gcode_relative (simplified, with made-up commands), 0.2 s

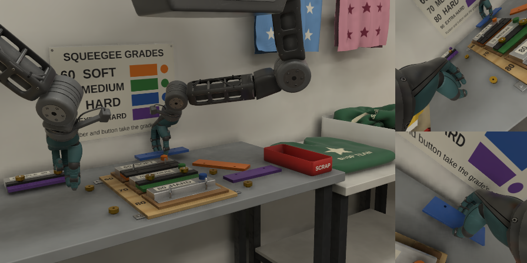R 420 -102 885, 0 0 -100, 99 -10 0, 45, tips 15 14 124, 24 74 126, 6 74 125, -10 42 56. L 111 301 945, 0 0 -100, -97 24 0, 13, tips 15 -33 124, 24 -62 126, 6 -61 126, -10 -40 66. Base. Camera -773 578 1236, 80 -56 -21, -58 -82 -3

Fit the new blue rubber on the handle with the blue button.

T1 G91 G1 X-2.1 Y0.1 Z31.4 A0.0 B0.0 C0.0 S29.8
T2 G91 G1 X0.0 Y0.0 Z0.0 A0.0 B0.0 C0.0 S13.5
